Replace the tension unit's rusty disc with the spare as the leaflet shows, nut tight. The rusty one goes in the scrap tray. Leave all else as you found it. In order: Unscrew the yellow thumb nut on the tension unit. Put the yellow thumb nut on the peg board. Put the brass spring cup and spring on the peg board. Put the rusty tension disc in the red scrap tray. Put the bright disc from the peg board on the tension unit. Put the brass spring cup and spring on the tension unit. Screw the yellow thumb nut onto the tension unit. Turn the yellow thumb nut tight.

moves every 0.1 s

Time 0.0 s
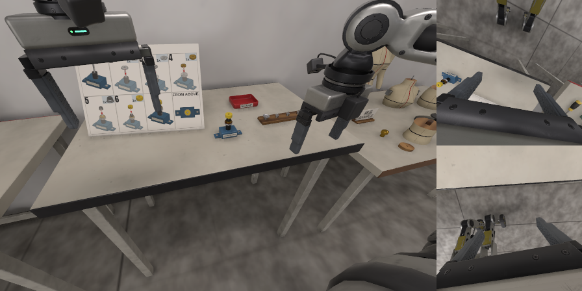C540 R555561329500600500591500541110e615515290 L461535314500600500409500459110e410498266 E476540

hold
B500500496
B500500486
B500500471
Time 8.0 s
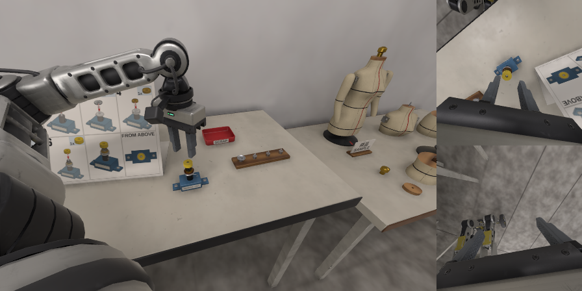C536 R611567226500600500579500439110e604520154 L477571337500600500413500550038e409532321 E538536

L503511499
L503517498
L503519498
L502517499
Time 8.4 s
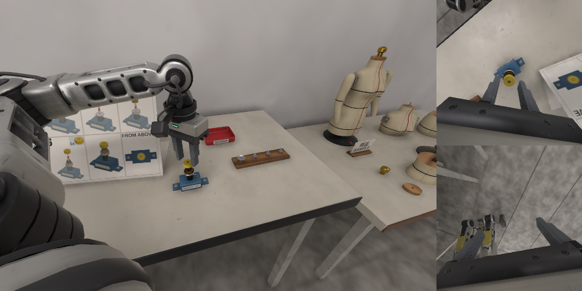C536 R611567226500600500579500439110e604520154 L478579337500600500413500550038e409533321 E538536

L500513500
hold
L500502500
hold
hold
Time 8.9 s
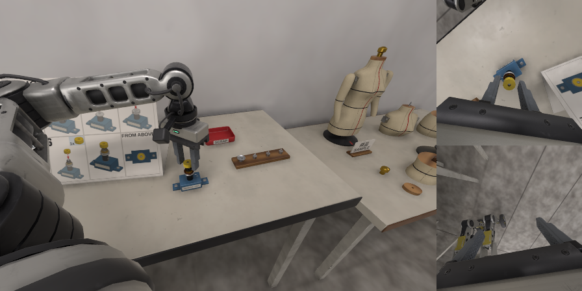C536 R611567226500600500579500439110e604520154 L478581337500600500413500550038e408534320 E538536

L500500500500500500462
hold
hold
hold
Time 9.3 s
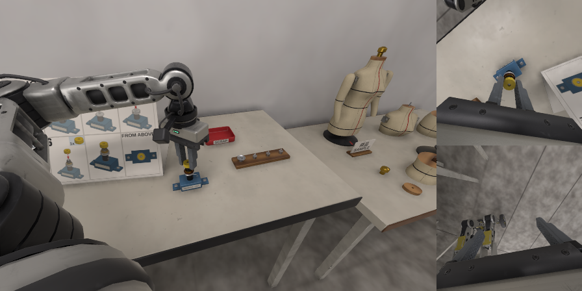C536 R611567226500600500579500439110e604520154 L478581337500600500413500550023e408534320 E538536

L500500500500496500500
L500499500500479500500
L500499500500460500500
L500499500501450500500e501497500
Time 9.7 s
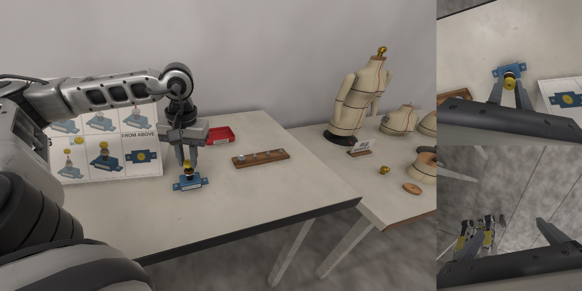C536 R611567226500600500579500439110e604520154 L478581337500600500401500511023e408534320 E538536

L500499500501449500500
L500499500500449500500
L500499500500449500500
L500499500500449501500
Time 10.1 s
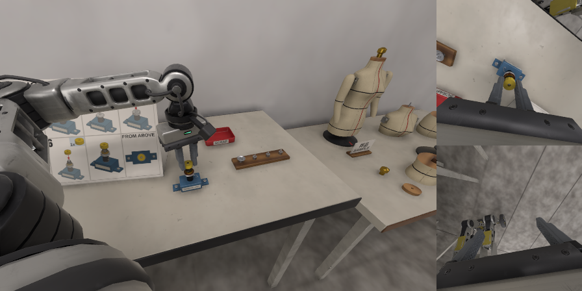C536 R613564228500600500579500439110e607517156 L482578340500600500421500439023e412531324 E538536

L500499500500449501500
L500499500501449500500
L500499500501449500500
L500499500501449500500
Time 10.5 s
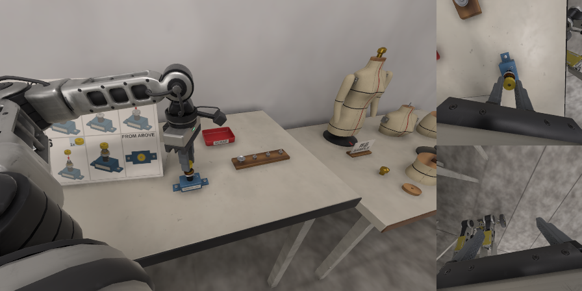C536 R613564228500600500579500439110e607517156 L482578340500600500487500401023e412531324 E538536

Re499500500 L500499500501449500500e500496500
L500499500501450501500
L500499500501450501500
L500499500501449500500
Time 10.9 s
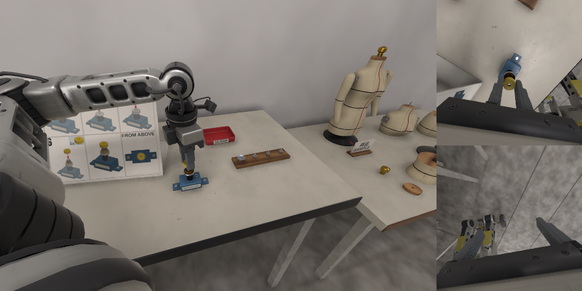C536 R611567226500600500579500439110e604520154 L478581337500600500552500415023e409533321 E538536

L500499500501449500500
L500499500501449500500
L500499500501449501500
L500499500501449501500
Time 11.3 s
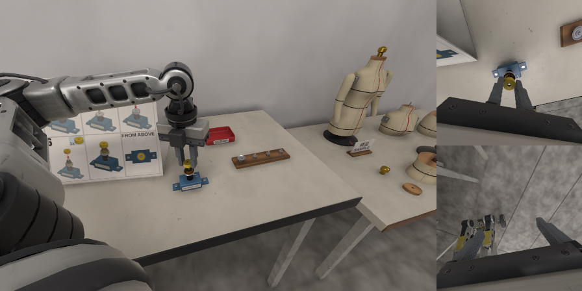C536 R611567226500600500579500439110e604520154 L478581337500600500599500485023e409534320 E538536

L500499499501449501500
L500499499501449501500
L500499499500449500500
L500499500500449500500e501497499
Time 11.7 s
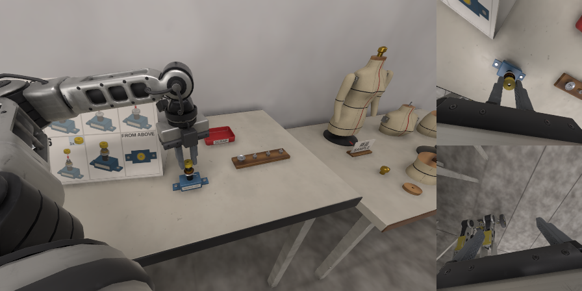C536 R611567226500600500579500439110e604520154 L478581337500600500581500559023e409534320 E538536

L500499500500449500500
L500499500500449500500
L500500500501453500500
L500500500501471500500
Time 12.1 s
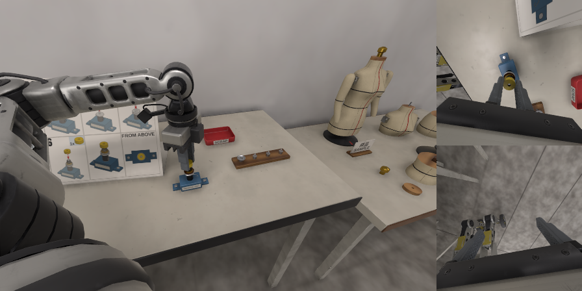C536 R611567226500600500579500439110e604520154 L478581337500600500523500597023e409533320 E538536

L500500500500490500500
hold
hold
L500500500500500500510
L500500500500500500508
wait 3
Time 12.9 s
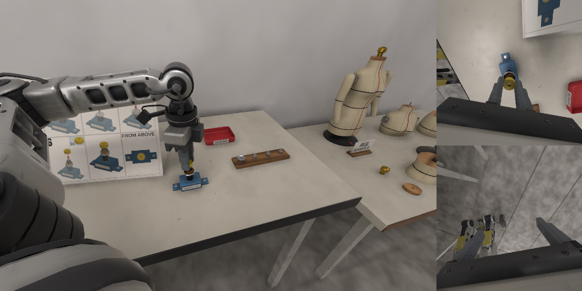C536 R611567226500600500579500439110e604520154 L478581337500600500519500598023e409534320 E538536

hold
hold
hold
L500500500500512500500
L500500500500533500500
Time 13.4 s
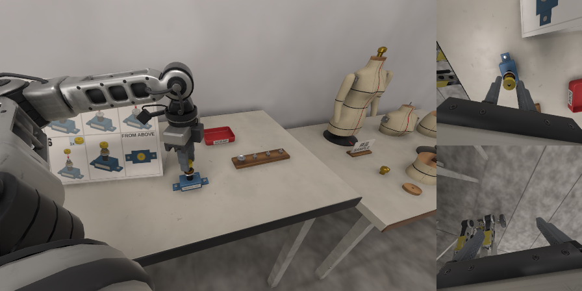C536 R611567226500600500579500439110e604520154 L478581337500600500526500596031e409534320 E538536

L500500500500547500500
L500500500500551500500
L500500500500552500500
Re500501500 L500500500500552500500e500497500
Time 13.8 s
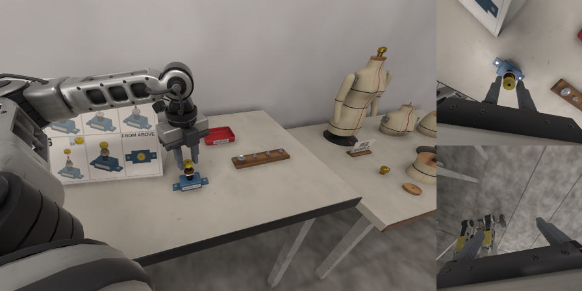C536 R611567226500600500579500439110e604520154 L478581337500600500585500553031e409534321 E538536

L500500500500551500500
L500499500500551500500
L500500499499552501500
L500500500499552500500
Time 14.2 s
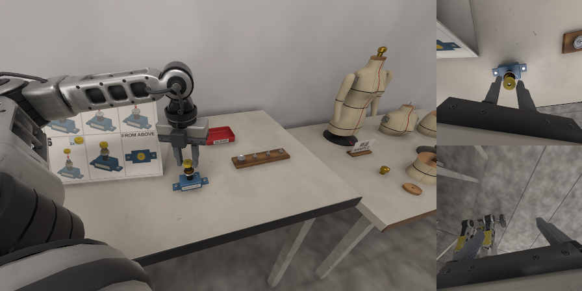C536 R611567226500600500579500439110e604520154 L478581337500600500597500477031e409533321 E538536

L500501500499552500500
L500500500500552500500
L500500500500552500500
L500500500500551500500
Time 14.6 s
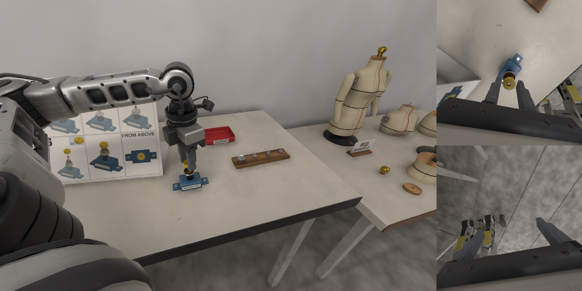C536 R611567226500600500579500439110e604520154 L478581337500600500552500415031e409534321 E538536

L500500500500551500500e500498499
L500500500499552500500
L500500501499552500500
L500501500499552500500
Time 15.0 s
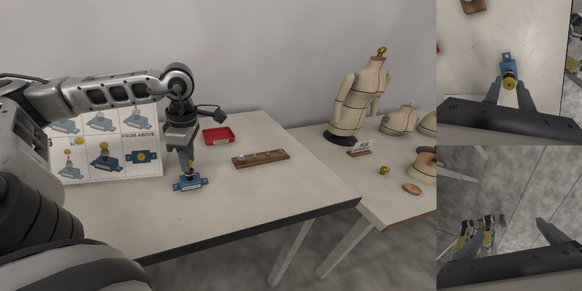C536 R613563228500600500579500439110e607517157 L481578340500600500476500403031e412530324 E538536

L501500500500552500500
L500500500500552500500
L500500500499551500500
L500500500499551500500
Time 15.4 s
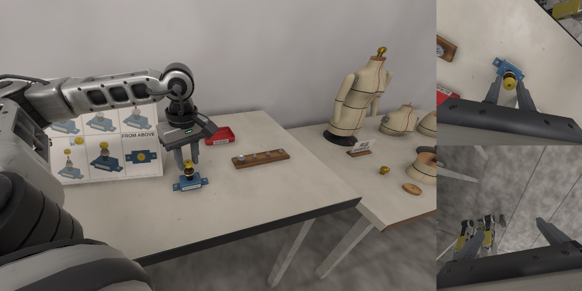C536 R611567226500600500579500439110e605520154 L478582337500600500414500448031e409534321 E538536

Re500501500 L500500500500552500500e499497499
L500500500500552500500
L500500500499552500500
L500501500499552500500
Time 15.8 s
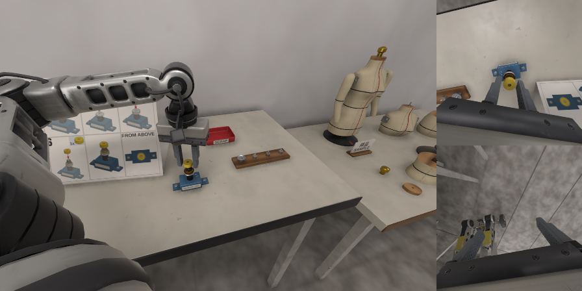C536 R611567226500600500579500439110e605520154 L478581337500600500403500525031e409533321 E538536

L500500500500551500500
L500500500500551500500
L500500500500540500500
L500500500500519500500
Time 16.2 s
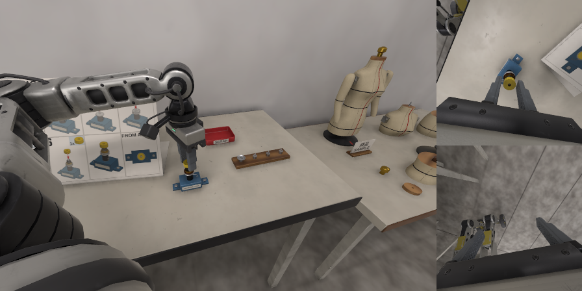C536 R611567226500600500579500439110e605520154 L479581337500600500439500579031e409534321 E538536

hold
hold
L500500500500500500468
hold
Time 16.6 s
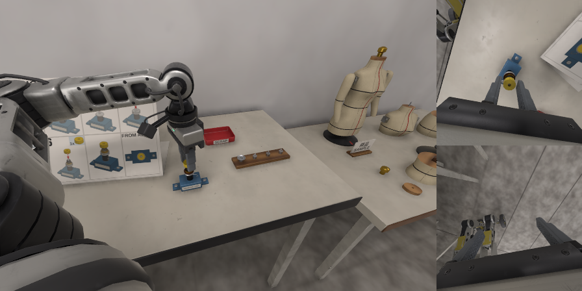C536 R611567226500600500579500439110e605520154 L479581337500600500446500584031e409534321 E538536

L500500500
hold
L500500500500488500500
L500500500500467500500
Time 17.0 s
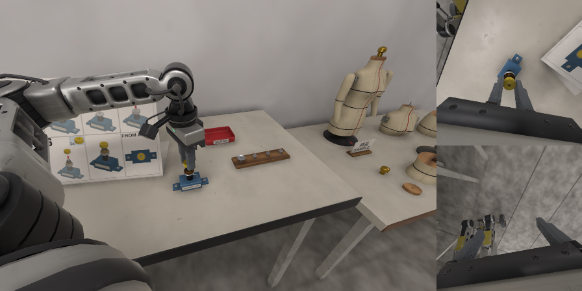C536 R611567226500600500579500439110e605520154 L478581337500600500435500576023e409534321 E538536

L500500500500453500500
L500500500500449500500e501497499
L500500500500449500500
L500500500501449500500
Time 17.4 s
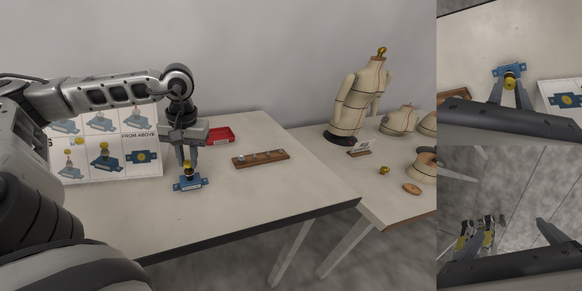C536 R613563228500600500579500439110e607517157 L482578340500600500402500519023e412530324 E538536

L500500500501449500500
L500500500500448500500
L500500500500448500500
L500500500501449500500
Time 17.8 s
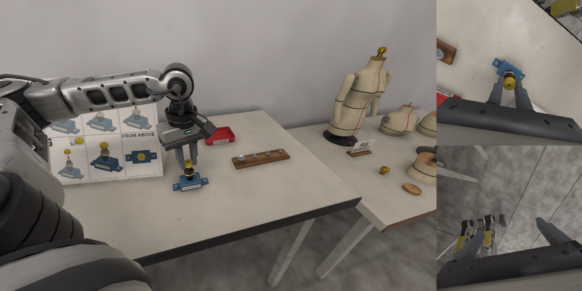C536 R613563228500600500579500439110e607517157 L482578340500600500423500437023e412530324 E538536

L500500500501449500500
L500500500501448500500
Re500501500 L501500500501448500500e500497500
L501500500501449500500
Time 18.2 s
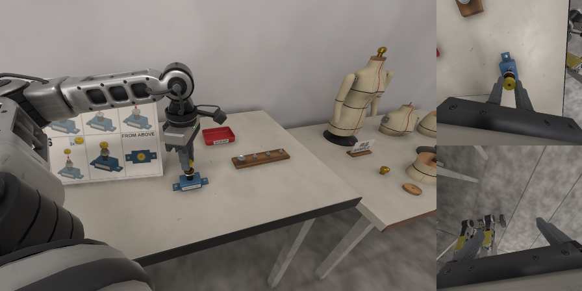C536 R611567226500600500579500439110e605521154 L478581337500600500491500400023e409534321 E538536

L501500500501449500500
L500500500501448500500
L500500500501448500500
L500500500501449500500
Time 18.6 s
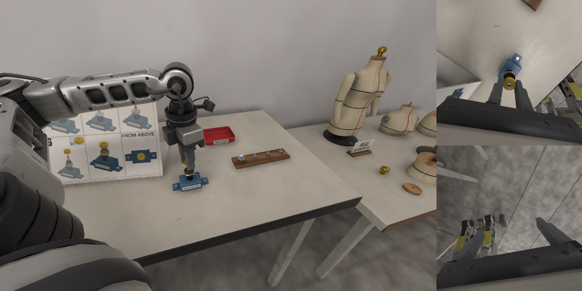C536 R611567226500600500579500439110e605520154 L478581337500600499564499423023e409534320 E538536

L501500500501449500500
L500500500501448501500
L500500501501448501500
L500500501501449501500e501497500
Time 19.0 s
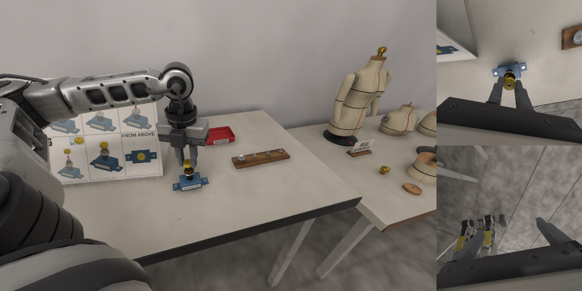C536 R611567226500600500579500439110e605520154 L478581337500600499600500491023e408534320 E538536

L500500501501449501500
L500500501501448501500
L500500500501448501500
L500500500501449501500
